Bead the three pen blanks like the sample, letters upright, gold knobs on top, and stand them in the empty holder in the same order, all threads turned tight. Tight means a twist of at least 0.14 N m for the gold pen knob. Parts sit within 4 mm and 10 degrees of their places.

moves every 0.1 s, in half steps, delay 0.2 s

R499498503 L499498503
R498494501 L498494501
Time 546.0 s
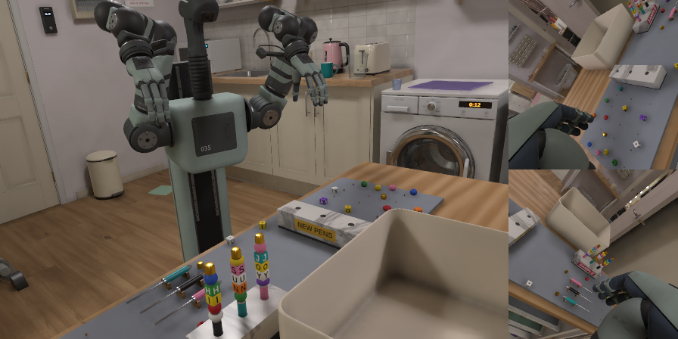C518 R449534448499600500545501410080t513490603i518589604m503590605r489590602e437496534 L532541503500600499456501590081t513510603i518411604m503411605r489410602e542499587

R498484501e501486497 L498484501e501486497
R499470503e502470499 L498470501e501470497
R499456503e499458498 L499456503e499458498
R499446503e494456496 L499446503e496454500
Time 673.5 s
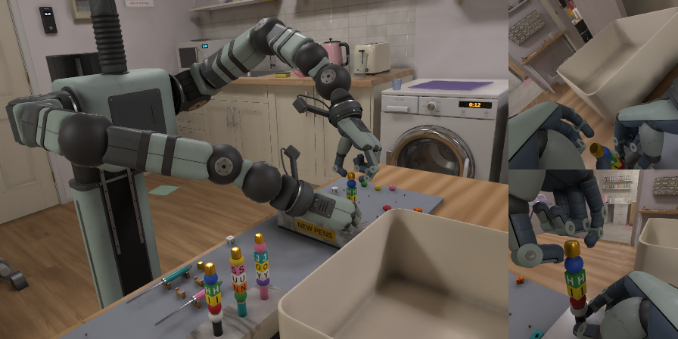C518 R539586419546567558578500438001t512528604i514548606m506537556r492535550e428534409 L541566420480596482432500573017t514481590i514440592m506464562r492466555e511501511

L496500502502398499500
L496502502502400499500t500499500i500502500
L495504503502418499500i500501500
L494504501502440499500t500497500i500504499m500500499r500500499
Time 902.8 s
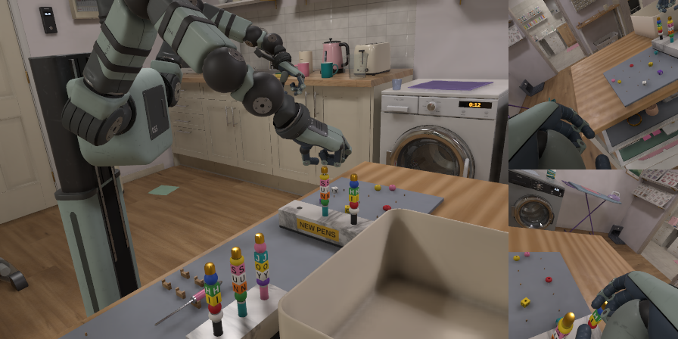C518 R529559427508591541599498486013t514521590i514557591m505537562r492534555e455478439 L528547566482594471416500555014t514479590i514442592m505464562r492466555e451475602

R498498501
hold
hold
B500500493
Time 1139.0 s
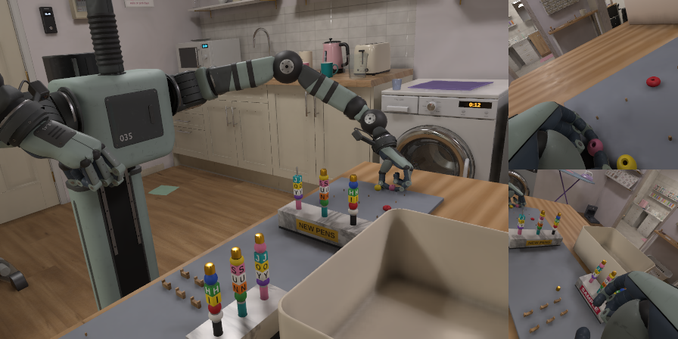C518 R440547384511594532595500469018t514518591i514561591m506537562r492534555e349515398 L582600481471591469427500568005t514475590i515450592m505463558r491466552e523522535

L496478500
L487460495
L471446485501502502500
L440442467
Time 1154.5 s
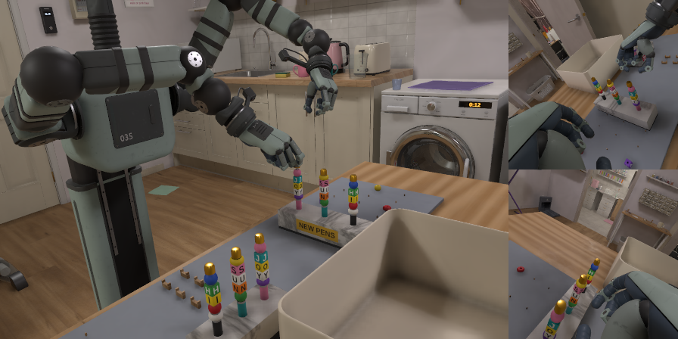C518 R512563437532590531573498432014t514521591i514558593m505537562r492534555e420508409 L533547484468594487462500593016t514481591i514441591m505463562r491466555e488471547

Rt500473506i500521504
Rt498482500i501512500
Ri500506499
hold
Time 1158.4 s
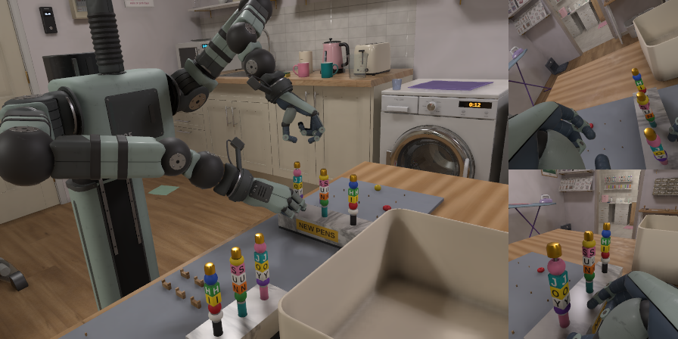C518 R513584437546567558579500438021t513516604i513563605m505537562r492534555e408536397 L522557454494596473401498514012t514478590i514443592m505463562r491466555e502482529

Rt500503500i500497500m500499500 L481508465501464497500e431504416
Rt500499501i500502501m500500501r500500501 L490504485499480498500e465506455
Ri500501500 L497500499500494500500
Rt500499500
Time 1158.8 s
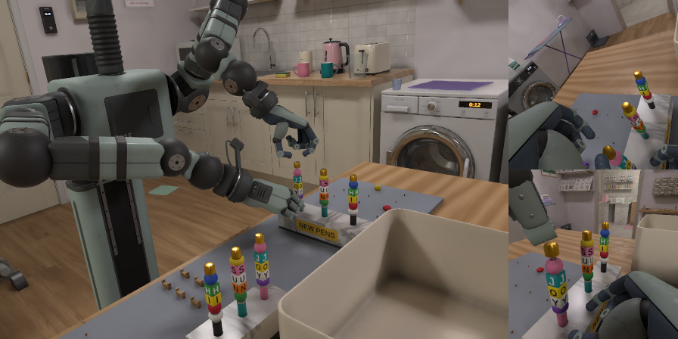C518 R513584437546567559579500438016t513519604i513559605m505537562r491534555e408536396 L518561443506597475403500477012t514478590i514443591m505463562r491466555e486481504

hold
hold
hold
R499498503 L498498501
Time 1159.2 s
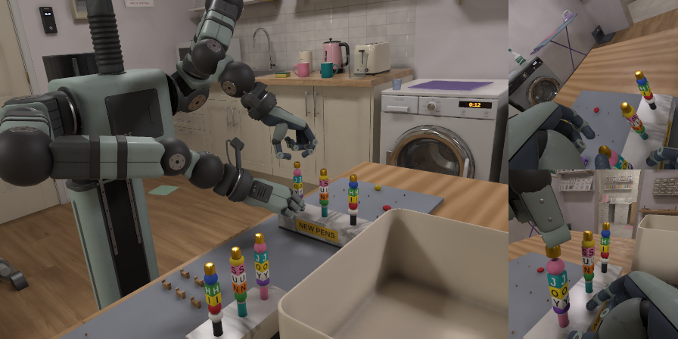C518 R513584437546567558579500438018t513518605i513560605m505537563r492534556e408536396 L518561442506597475403500474012t514478590i514443591m505463562r491466555e484481502

L498500501
L498500501
hold
hold
R510504515 L499508503
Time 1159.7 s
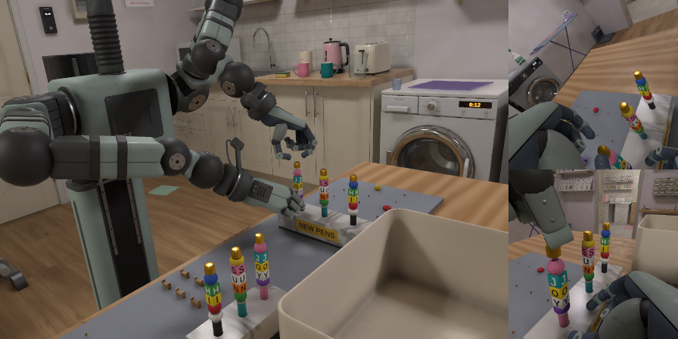C518 R513584437546567559579500438018t513518604i513560605m505537563r492534556e408536396 L517561442506597475403500475012t514478590i514443591m505463562r491466555e484481502

R518508529 L502520504
R521508530 L504524505
R515504522 L506520504
R506500513 L502512504
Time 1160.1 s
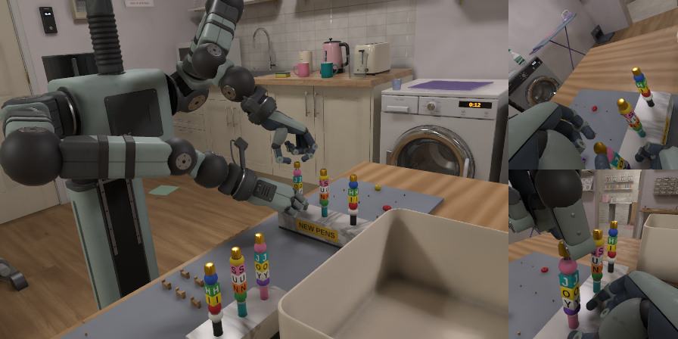C518 R515585441546567559579500438018t513518604i513560605m505537563r492534556e411537398 L518564442506597475403500475012t514478590i514443591m505463562r491466555e485482501

hold
hold
Rt500502500i500499500
Rt500505500i500496500
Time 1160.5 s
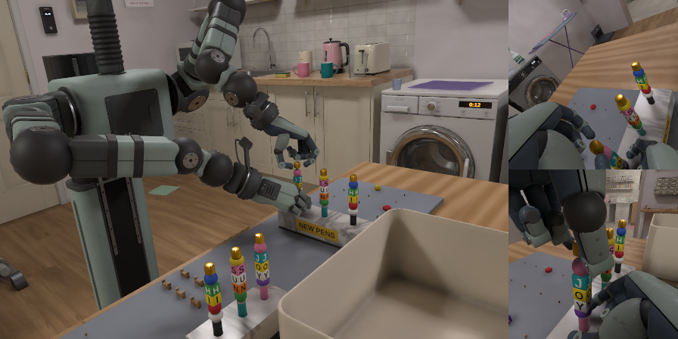C518 R517586443546567559579500438018t513518604i513560605m505537563r492534556e413537399 L518566442506597475403500475012t514478590i514443591m505463562r491466555e486483501

hold
Rt500504500i500496500
Rt500504500i500495500
Rt500504500
Ri500495500
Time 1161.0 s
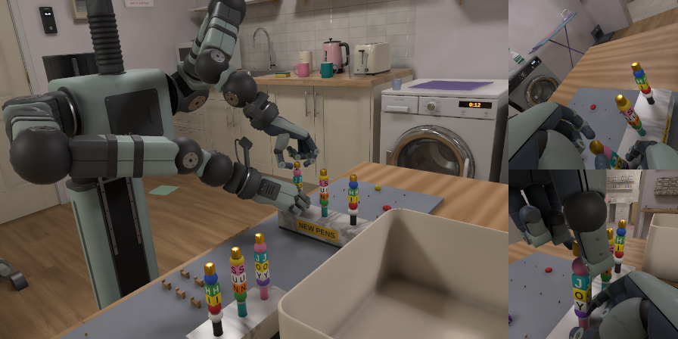C518 R517586443546567559579500438011t513522604i513557605m505537563r492534556e413537399 L518566442506597475403500475012t514478590i514443591m505463562r491466555e486483501

Rt500504500i500495500
Rt500504500i501495500
Rt500504500i501495500
Rt500501500i500498500
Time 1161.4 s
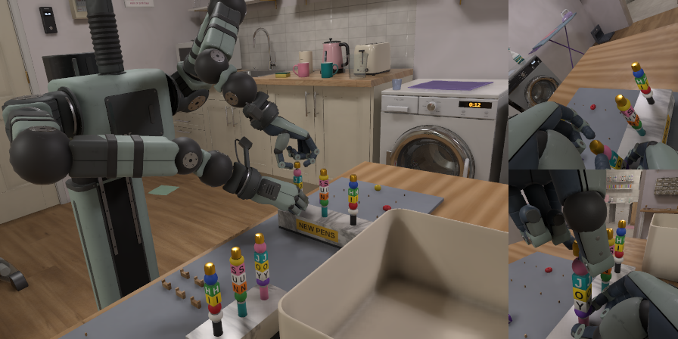C518 R517586443546567559579500438005t513526604i513551605m505537563r492534556e413537399 L518566442506597475403500475012t514478590i514443591m505463562r491466555e486483501

Rt500504498i500495498m500500499r500500499
Rt500509497i501491496m500500497r500500497
Rt501510496i502490496
Rt501510497m500500497
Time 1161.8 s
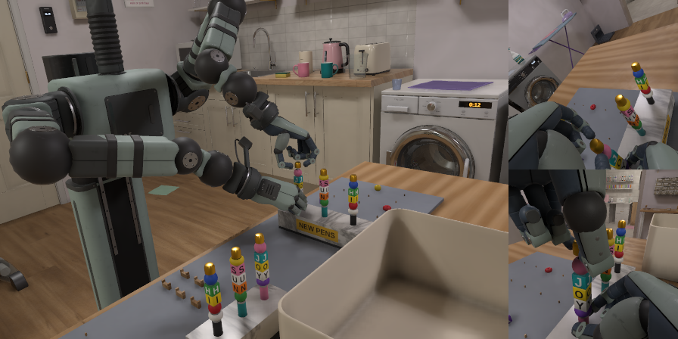C518 R517586443546567559579500438003t513527605i513549606m505537562r492534556e413537399 L518566442506597475403500475012t514478590i514443591m505463562r491466555e486483501

Rm500500497r500500498
Rt501506498i501494498r500500498
Rt501504499i500497499m500500497r500500498
Rr500501498
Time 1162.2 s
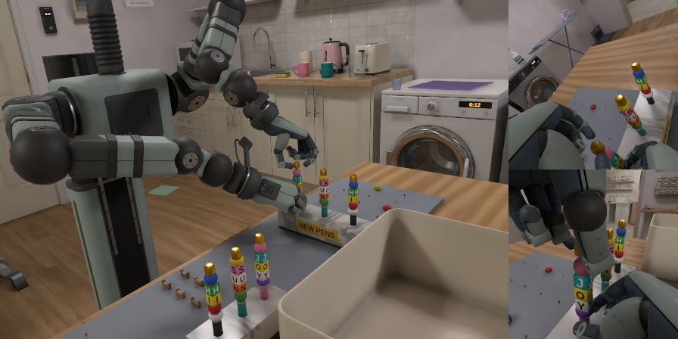C518 R517586443546567559579500438001t513528604i514548605m505537559r492534553e413537399 L518566442506597475403500475012t514478590i514443591m505463562r491466555e486483501

hold
hold
hold
hold
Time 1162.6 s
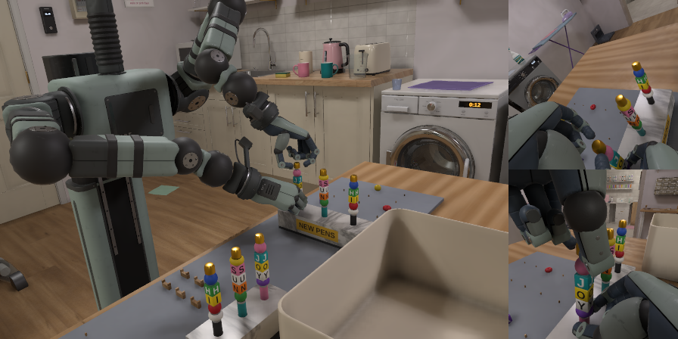C518 R517586443546567559579500438002t513528604i513549605m506537556r492535550e413537399 L518566442506597475403500475012t514478590i514443591m505463562r491466555e486483501

hold
L500498500t500497500i500503500
L499498498t501496500i501504500
Li501504500
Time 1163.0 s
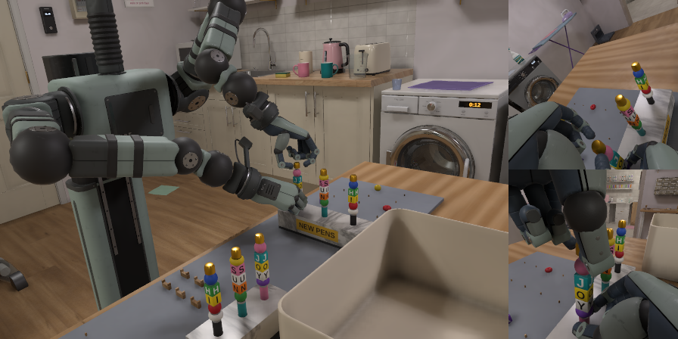C518 R517586443546567559579500438002t513528604i513549605m506537556r492535550e413537399 L518566442506597475403500475012t514478590i514443591m505463562r491466555e486483501

L498498501500504500500t500497500i500505500
L498498501500520500500t500498500i500505500
L501498502500542500500
L502498504500566500500t500498500i501505500
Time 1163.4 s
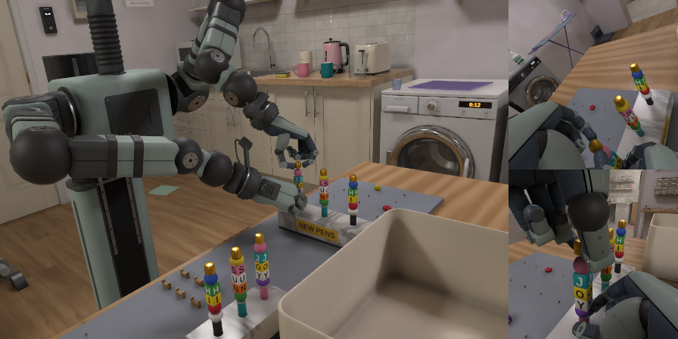C518 R517586443546567559579500438002t513528604i513549605m506537556r492535550e413537399 L518566442506597475403500476006t515474590i515447591m505463562r491466555e486483501

L501498502498582501500t500501499i500501499
L501498502498588501500t501497498i501504498m500500499r500500499
L500498500498588501500t500493496i501507496m500500497r500500497
L499498498498588501500t501491496i502508496
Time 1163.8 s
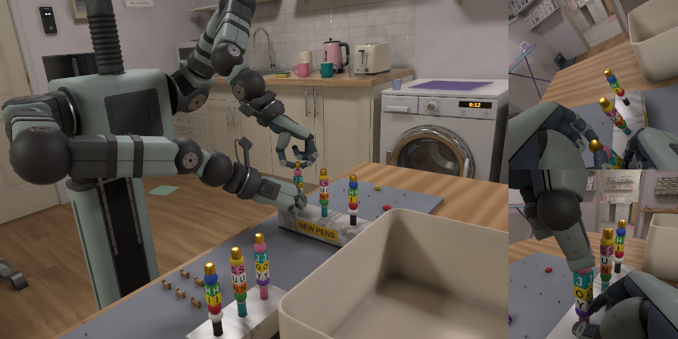C518 R517586443546567559579500438002t513528604i513549605m506537556r492535550e413537399 L518566441495597475402500519004t515473591i515451592m505463562r491466555e494481513

L499498498498590501500t501491496i502508496m500500497
L499498498498590501500m500500497r500500498
L497498499500590500500i500509496r500500498e536542520
L496498497500590500500m500500497r500500498
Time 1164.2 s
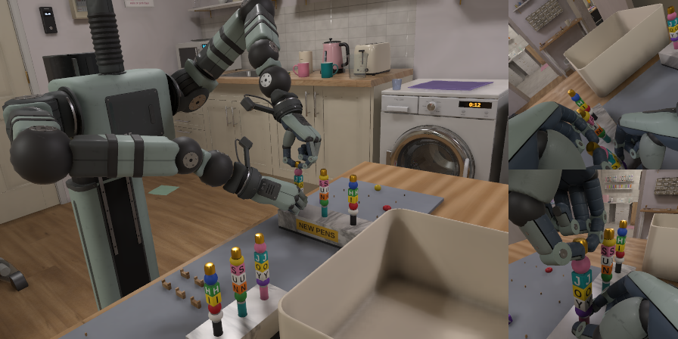C518 R517586443546567558579500438002t514528604i513549605m506537556r492535550e413537399 L518566441481597483433500575002t515472590i517452591m505463559r491466553e505486530

L496498497498586501500t500493498i500507497r500500498
L499498498498574501500t500495498i501504498m500500498r500499498
L500498500500558500500r500500499
L500500500502532499500t500499499i500501500
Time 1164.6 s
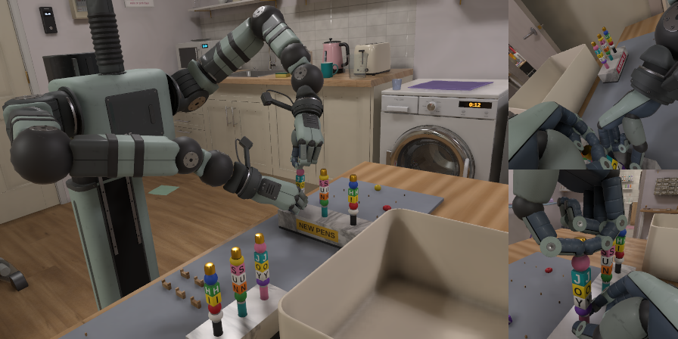C518 R517586443546567558579500438002t514529604i513549605m506537556r492535550e413537399 L517566441474597498492500600000t516468588i516458589m505463555r491466550e511493531

L501500497t500501500i500499500m500500501r500501501
Lt499502500i500498500r500500501
Li500498500
Rt499504499i501494498m500500501 Lt499502499i500498500
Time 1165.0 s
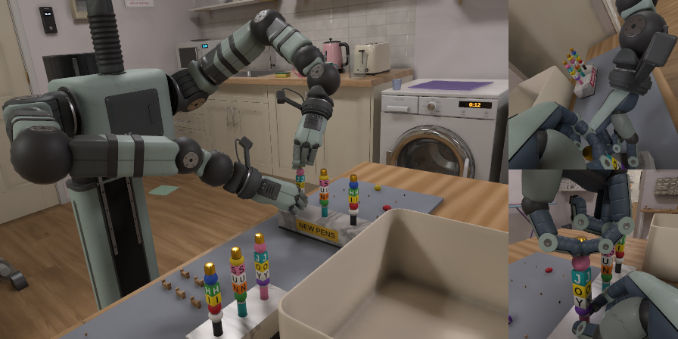C518 R517586443546567558579500438002t514529604i513550605m506537556r492535550e413537399 L517566442475597505520500598000t517468589i517458589m505463555r491466549e511495527

Rt499503500i501495499 Lt498503499i499496500
Lt497509500i498490501m500500502r500500502
Rt500504499i501494498 Lt496513502i498486502m500500504r500500503
Rt499503499i500495499 Lt495514502i498488502m500500502r500500504
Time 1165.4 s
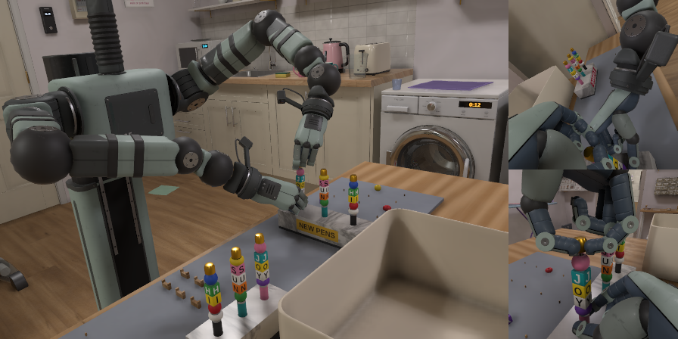C518 R517586443546567559579500438002t513529604i513549605m506537557r492535550e413537399 L517566441475597505520500598000t517472588i516455589m505463555r491466550e511495526

Lt498508501m500500505r500500503
Rt500504499r500500501 L496498502500500500500t499501501i499497501r500500502
Lt501496500
Lr500500501
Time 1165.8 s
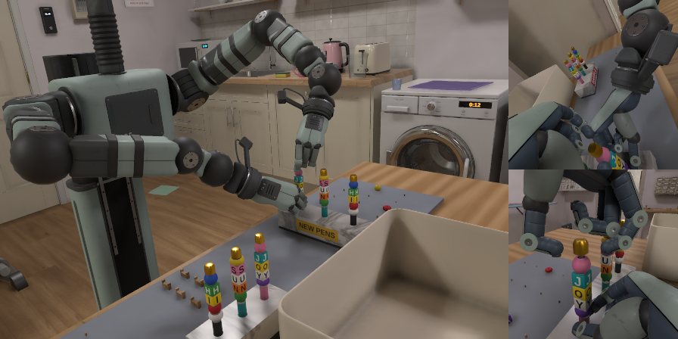C518 R517586443546567559579500438002t513528605i513549606m506537557r492535550e413537399 L518566441475597505519500598020t513485590i514442591m505464560r491466554e511495526

L498496501500496500500i500499500
L498496501500478500500
L499494503500454500500
L497494504500424500500
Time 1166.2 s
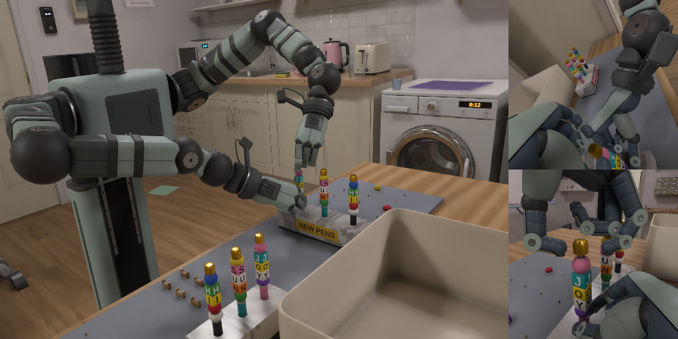C518 R517586443546567558579500438002t513528605i513549606m506537557r492535551e413537399 L518566441475597504516500599017t514481590i514441592m505463562r491466555e511495527

L498496505502402499500
L498498505502394499500
L499498503501392497500e465464468
L499498503501390497500
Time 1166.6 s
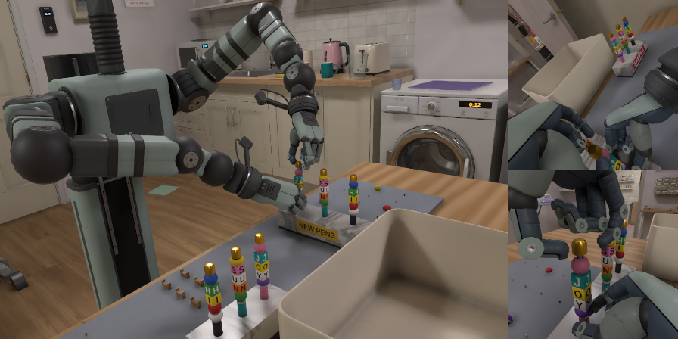C518 R517586443546567558579500438002t513528605i513549606m506537557r492535551e413537399 L518565442476596490459499591017t514481590i514440591m505463562r491466555e509490533

L497498504501390497500
L496498502499390498500
L495502503499392498500t500499500i500502500
L495504503501412497500t500500501i500501500
